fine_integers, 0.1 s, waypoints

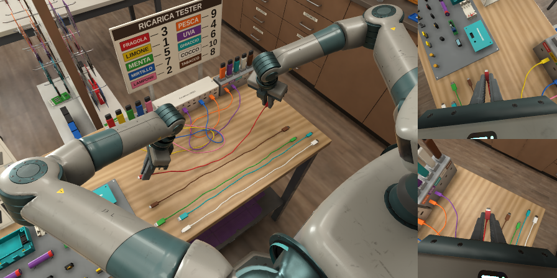R 572 -301 110, 13 -37 -92, -94 -34 0, 15. L 569 228 85, 12 37 -92, 95 -30 1, 11. Base. Camera 89 318 876, 49 -35 -80, -57 -82 1
57198,-30123,10986,23490,-16571,4788,1467,56913,22760,8472,-23106,-16995,-4772,1110,0,0,0

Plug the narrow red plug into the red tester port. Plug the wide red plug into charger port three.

61072,-21777,13214,26690,-12032,5402,9,60170,22972,13046,-26287,-12639,-5414,0,2,30,7
